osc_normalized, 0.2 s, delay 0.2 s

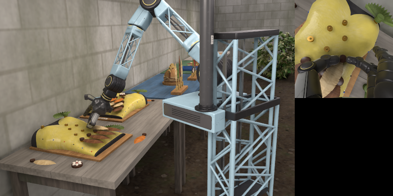R 592 407 885, 43 41 -80, 82 -54 17, 16, tips 0 -24 158, 30 94 176, 0 16 160, -30 95 176. Base. Camera -791 1042 1399, 77 -58 -25, -61 -79 -4

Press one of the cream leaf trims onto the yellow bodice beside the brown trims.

[0.001, 0.001, -0.032, 0.000, 0.000, 0.000, 0.98, 0.000, 0.000, 0.000, 0.000, 0.000, 0.000, 0.000, 0.000, 0.000, 0.000, 0.000, 0.000, 0.000, 0.000, 0.000]
